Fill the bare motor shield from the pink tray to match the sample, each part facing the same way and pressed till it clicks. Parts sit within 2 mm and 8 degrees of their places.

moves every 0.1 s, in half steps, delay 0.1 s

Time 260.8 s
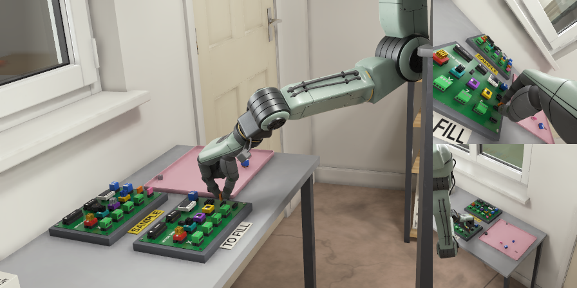C519 R492633542502597522415490551000t519547648i522567649m508554576r487551567e598565550

R502506500504504504500t502509497
R500504500
R500504500
R500504500
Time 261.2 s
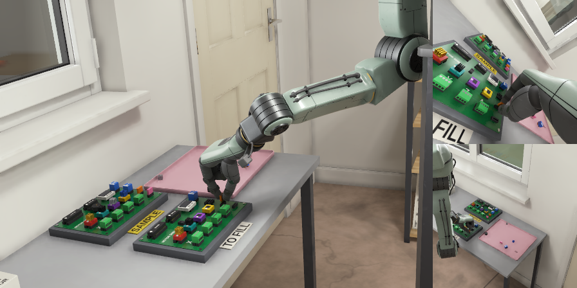C519 R492634542500597524416487553000t519548648i522567650m508554576r487551567e597565550

R500506500
R500506500
hold
hold
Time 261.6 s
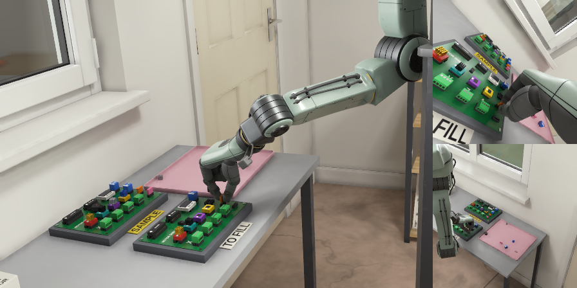C519 R492635542500597524416487553000t519548648i522567650m508554576r487551567e597565550

R500506500t503514495i502486495r500500501
R500508500t504520492i504480492
R500510500
R502510502
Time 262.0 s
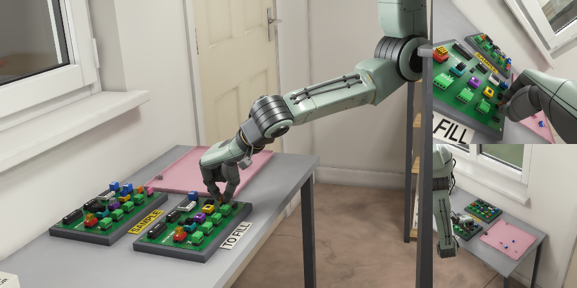C519 R492636542500597524416486553000t519549647i523567650m508554576r487551568e597565549

R502512502i502479491
R502516502r500501499
R502518502
R502518502
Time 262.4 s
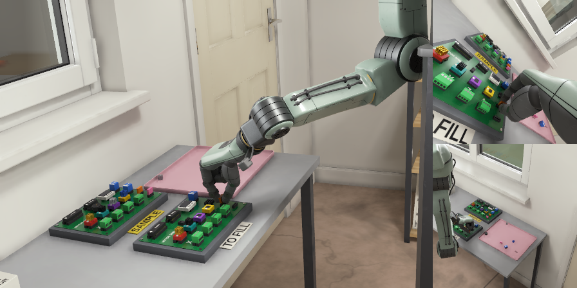C519 R492636542499597524416486553000t519551647i526567650m508554576r487552567e597565549

R502518502t505517494
hold
Rt503517493
hold
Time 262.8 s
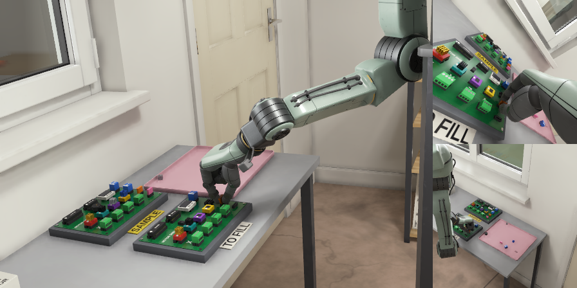C519 R492637541499597524416486553000t519551647i526567650m508554576r487552567e597565549

Rt502513495i499483493
R502510504t501504499i499495498
R504504504t501499500i501500500
R504502504i502500500
R502500504t501499500i501500500
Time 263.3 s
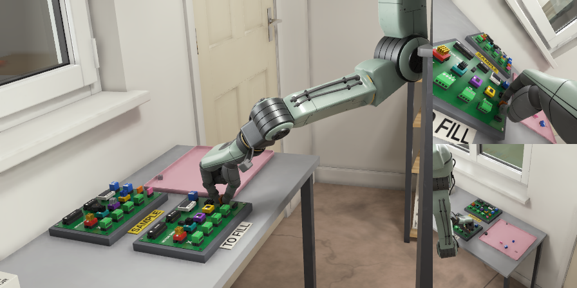C519 R493637541500597524416486553000t518549647i526569650m508554576r487552567e597565550

R502498502t500499500i500501500
R500494500
R496478500
R494464500
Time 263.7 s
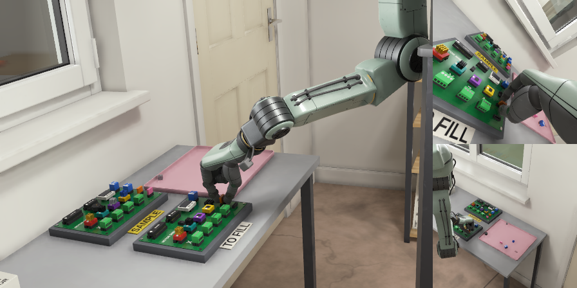C519 R493636542500597524416487553000t519548647i526570650m508554576r487552567e598565550

R496468500
R498480500t501497502i496500500m500498513r500496513
R500490500t501500502i496496500
Rt501501501
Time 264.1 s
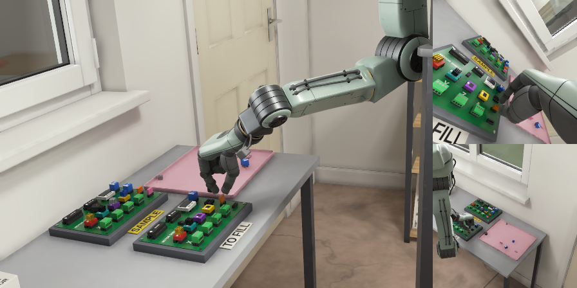C519 R492630542500597524416487553000t519546648i524570650m508552583r487549574e598565550

Rt500505500i499494500
R500502500t500501500i500497500
Rt501511497i501489496m500500499r500500498
R500502500t503525490i505475489m500500497r500500496
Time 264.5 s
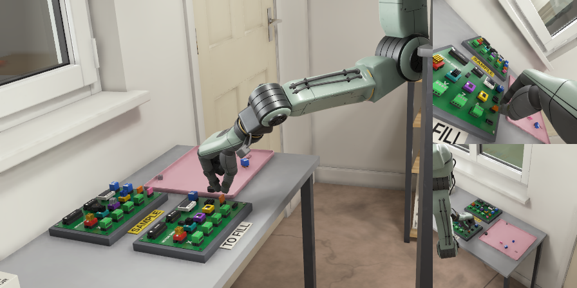C519 R492630542500597524416487553000t519548649i522565651m508552589r487548580e598565550

Rt505537482i507465481m500500496
Rt506539480i508463479m500500496r500500496
Rt506538480m500500496r500500497
Rm500500496r500500497
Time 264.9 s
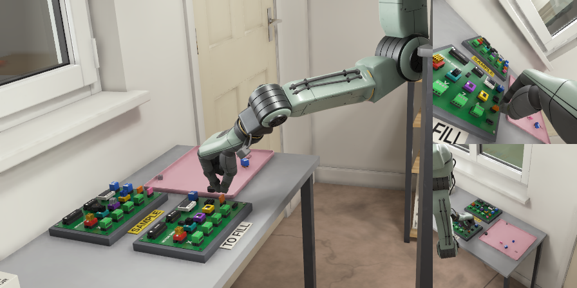C519 R492630542500597524416487553000t518552648i522563650m508552584r487548575e598565550

R500502500m500500496r500501497
R500508500m500500496r500501497
R500512500m500500496r500501497
R500512500r500501497
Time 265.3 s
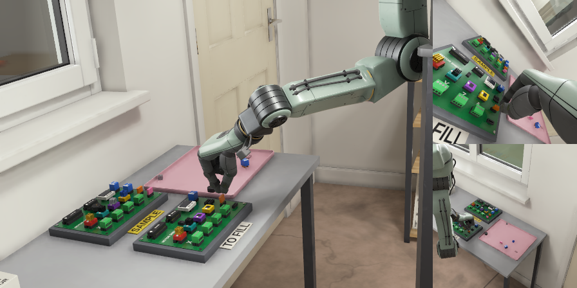C519 R492631542500597524416487553000t518552648i522563650m508552579r487549571e598565550

R500510500m500501498
R500508498m500501498r500501498
R502508496m500501498r500502499
R504510496m500501499
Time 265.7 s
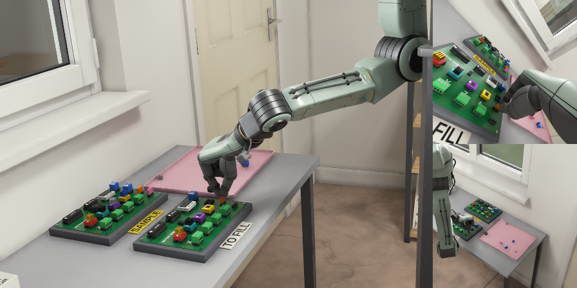C519 R492632541500597524416486553000t518552648i522563650m508553576r487550568e597565550

R504514496r500501499
R504516498
R504516500
R504520502
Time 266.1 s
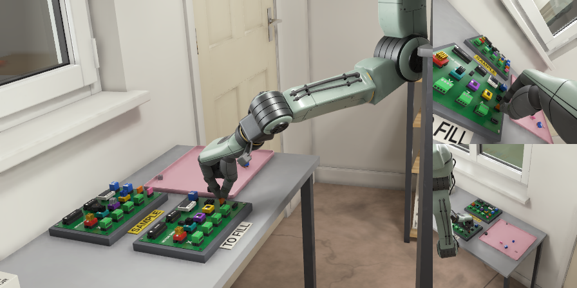C519 R492633541499597525416486553000t517552648i522563650m508554576r487552567e597565549

R504522504
hold
hold
R502500502
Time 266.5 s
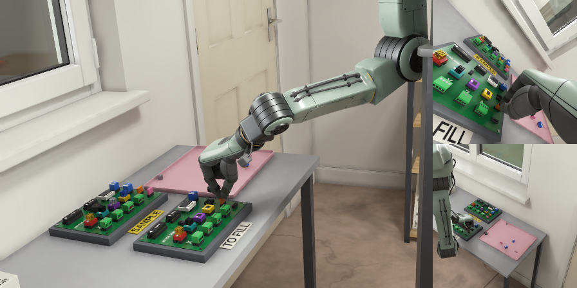C519 R492634541499597525416486553000t517552648i522563650m508554576r487552567e597565550

R500482506t508535481
R497478514t505525488i505473486m500499503r500499503
R497482526t503504497i501494496m500498509r500497507
R495490556500498498500t502489501i499508500m500499508r500499509
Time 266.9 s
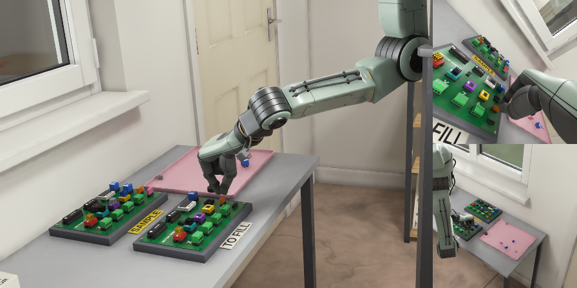C519 R492630543500597524416487553000t518551648i523563650m508553577r487551569e599565550

R494494584t501488501i498510501m500499509r500498510
R497496598500498500500m500500507r500499506
R499498600500498500500m500499504
R505500598500498500500m500501502
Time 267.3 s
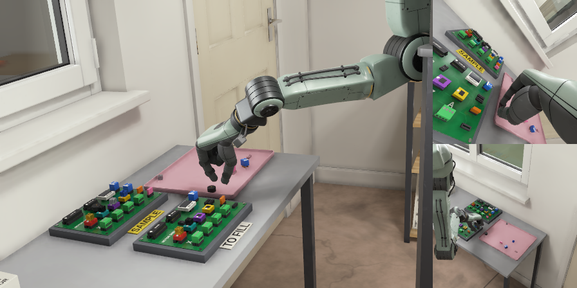C519 R491629562501597523415489551003t519540649i521572650m508552589r487548579e603565547

R511498597
R517498595
R521500593502498500500
R527504592
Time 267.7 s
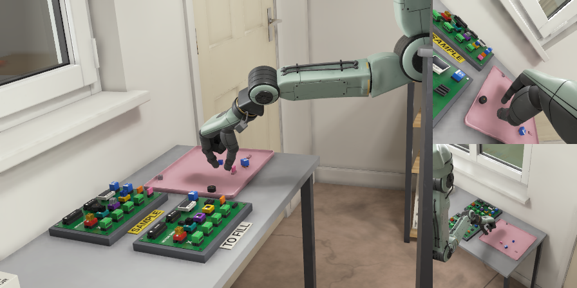C519 R494629583501597523414489551005t519539649i521573651m508553590r487548579e605564542

R529504590500498500500
R528512576
R523518557
R514520533
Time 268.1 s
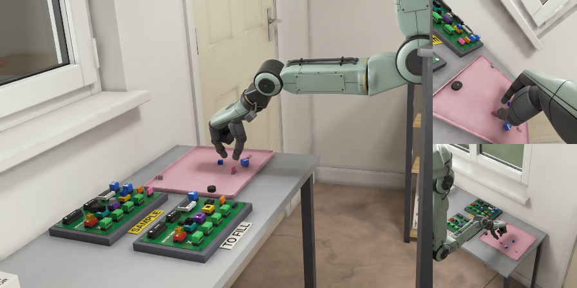C519 R500631600501598522414490549005t519539649i521573651m508553590r487548579e603564538

R505516512
hold
R500504500
hold
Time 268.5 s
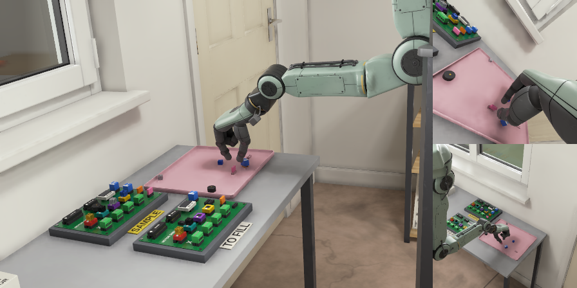C519 R501634603501597522414490549005t519539649i521573651m508553590r487548579e602564538

hold
hold
R496508494500498498500
R495516488
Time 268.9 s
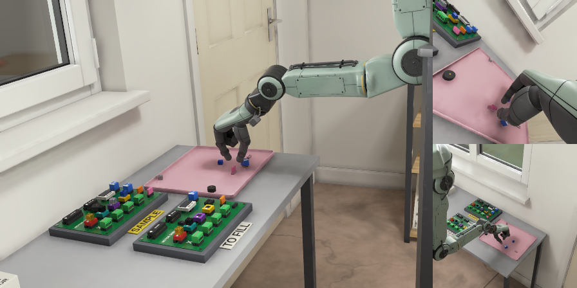C519 R501635603502597523413490549005t519539649i521573651m508553590r487548579e602565538

R494522492
R498524498t500502500i500497500
R500520500t500505500i501494500
R500512500i501493500
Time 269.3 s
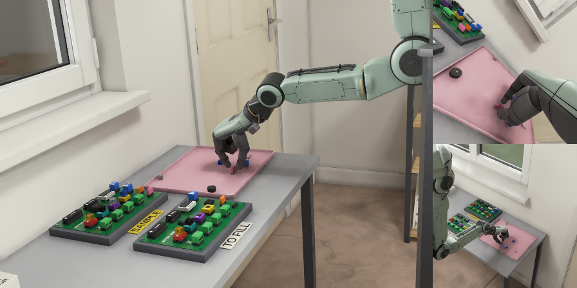C519 R500640602502597523413490549002t519541649i521570651m508553590r487548579e601565539

R500506500t500505500i501493500
Rt500504500i500494500
Rt500501500i500497499
Rt501504499i501494498m500500499r500500499
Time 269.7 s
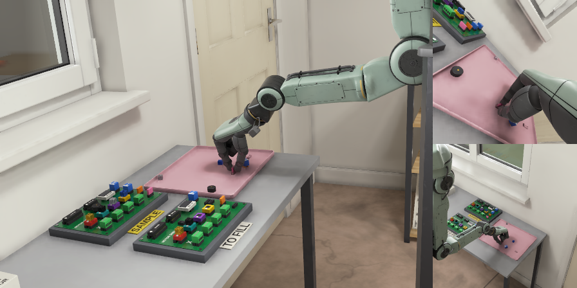C519 R500640601502597523413490549000t519544649i522565651m508553590r487548579e601565539

R500498500t501508497i501491497m500499496r500500497
R500490500t502511496i502489496r500500496
R498482496m500500496
R493472482t501510497i502489496m500500496r500500497
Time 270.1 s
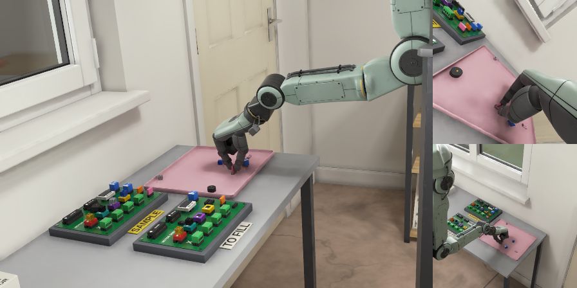C519 R500638601502597523413490549000t519545648i522564650m508552586r487548576e602565539

R486464463m500500496r500500497
R479456439m500500496r500500497
R472454416m500500496r500501497
R475466407m500500496r500501497
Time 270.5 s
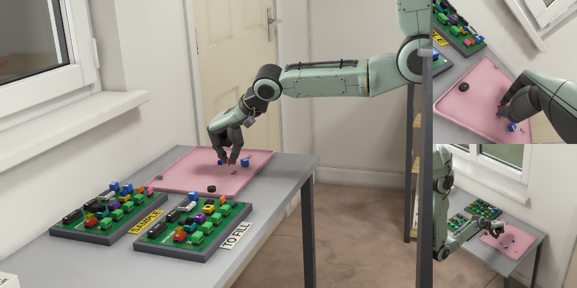C519 R495629588502597523413490549000t519545648i522564650m508552580r487549572e605564541

R481484405
R487494403m500501497r500501497
R495498402
R503500402498500500500
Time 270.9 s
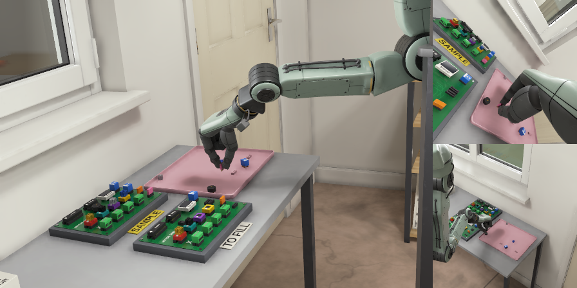C519 R493626567501597524413489549000t519545648i522564650m508553577r487550569e606564546

R511502402t502510497m500501499r500502499
R517502403
R521504409
R522510427
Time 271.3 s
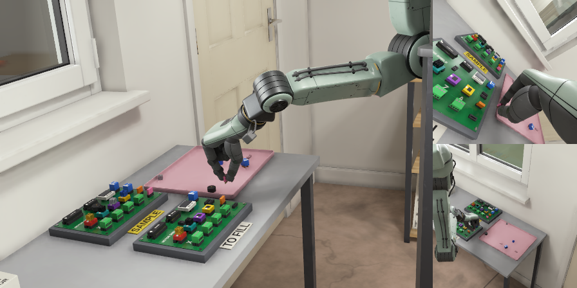C519 R496626546501597524414489549000t519545648i522564650m508554576r487552567e604564551

R517518447
R510524470
R505528488
R502522498
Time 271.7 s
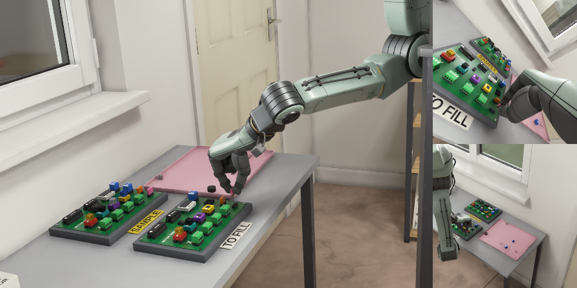C519 R498631539501597523413489549000t519545648i522564650m508554576r487552567e602565552

R500514500
hold
R500504500
hold
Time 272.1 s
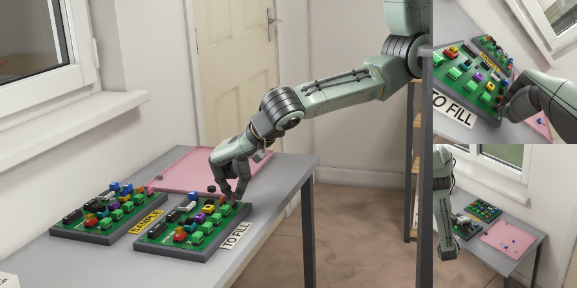C519 R498633539502597523413490549000t519545648i522564650m508554576r487552567e602565552

hold
R500502498504508502500
R502504498508514502500
R500506498
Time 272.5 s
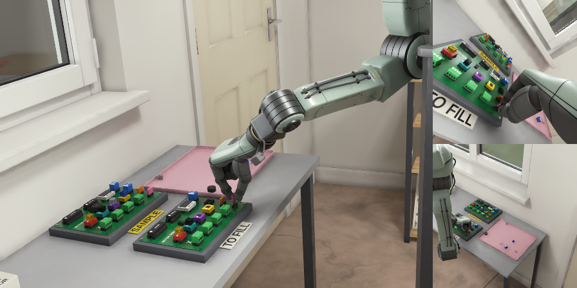C519 R499634539502597525416487553000t519545648i522564650m508554576r487552567e600565552

R500506500502504500500
R500504500
R500504500500500500500
R500506500
